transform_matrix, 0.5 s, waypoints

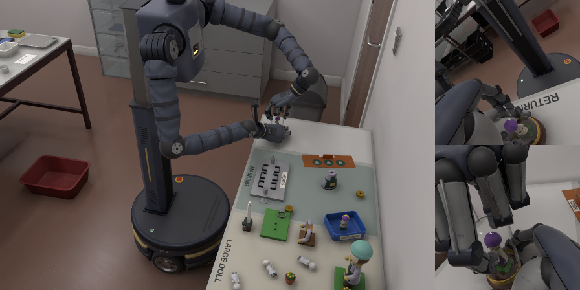R 458 45 17, -2 77 -64, 100 8 6, 51, tips 15 11 124, 24 76 125, 7 78 125, -10 43 56, -22 41 51. L 455 49 89, 0 -1 -100, 96 30 0, 42, tips 15 -18 124, 24 -74 125, 6 -76 125, -10 -43 56, -22 -41 51. Base. Camera 584 -1325 986, -22 76 -61, 96 28 0
right matrix: -0.094 0.995 -0.024 0.458 0.639 0.079 0.765 0.045 0.763 0.056 -0.643 0.017; gripper: 0.051; thumb: 0.015 0.011 0.124; index: 0.024 0.076 0.125; middle: 0.007 0.078 0.125; ring: -0.010 0.043 0.056; little: -0.022 0.041 0.051
left matrix: -0.295 0.955 -0.001 0.455 0.955 0.295 -0.010 0.049 -0.009 -0.004 -1.000 0.089; gripper: 0.042; thumb: 0.015 -0.018 0.124; index: 0.024 -0.074 0.125; middle: 0.006 -0.076 0.125; ring: -0.010 -0.043 0.056; little: -0.022 -0.041 0.051
base: 0.000 0.000 0.000

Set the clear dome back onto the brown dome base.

right matrix: -0.093 0.995 -0.027 0.459 0.642 0.080 0.763 0.045 0.761 0.054 -0.646 0.016; gripper: 0.036; thumb: 0.016 0.030 0.122; index: 0.023 0.067 0.124; middle: 0.006 0.068 0.123; little: -0.021 0.041 0.051
left matrix: -0.043 0.999 0.001 0.457 0.999 0.043 -0.002 0.049 -0.002 0.001 -1.000 0.088; gripper: 0.028; thumb: 0.016 -0.046 0.117; index: 0.022 -0.061 0.123; middle: 0.006 -0.060 0.121; little: -0.021 -0.041 0.051
